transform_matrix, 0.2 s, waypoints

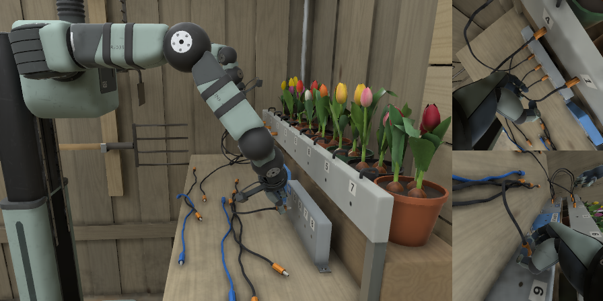R 584 -179 847, 42 2 -91, -3 100 0, 2, tips 15 29 90, 15 48 92, 5 38 52, -9 37 46. L 554 221 983, 30 -70 -65, 9 -66 75, 12, tips 14 -22 90, 14 -57 91, 6 -37 63, -8 -34 55. Base. Camera 405 -891 1198, 5 96 -26, 100 -6 -1
right matrix: -0.908 -0.027 0.418 0.584 -0.023 1.000 0.016 -0.179 -0.418 0.005 -0.908 0.847; gripper: 0.002; thumb: 0.015 0.029 0.090; index: 0.015 0.048 0.092; middle: 0.005 0.038 0.052; ring: -0.009 0.037 0.046
left matrix: 0.951 0.095 0.295 0.554 0.282 -0.659 -0.697 0.221 0.129 0.746 -0.653 0.983; gripper: 0.012; thumb: 0.014 -0.022 0.090; index: 0.014 -0.057 0.091; middle: 0.006 -0.037 0.063; ring: -0.008 -0.034 0.055
base: 0.000 0.000 0.000

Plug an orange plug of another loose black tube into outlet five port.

right matrix: -0.907 -0.026 0.420 0.594 -0.022 1.000 0.014 -0.179 -0.420 0.004 -0.907 0.845; gripper: 0.000; thumb: 0.017 0.040 0.084; index: 0.018 0.035 0.084; ring: -0.009 0.036 0.046
left matrix: 0.951 0.094 0.296 0.554 0.282 -0.659 -0.697 0.221 0.129 0.746 -0.653 0.983; index: 0.014 -0.058 0.091
